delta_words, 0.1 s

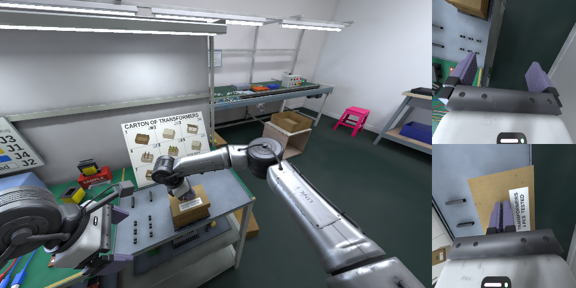R -106 499 378, 39 91 12, 42 -6 -91, 3. L -217 356 154, 33 91 25, 49 6 -87, 94. Base. Camera 609, 0 55 83, 100 0 0

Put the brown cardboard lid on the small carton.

R left 2 down 4 near 3 tipaway 0 close 3 L right 0 B500500500
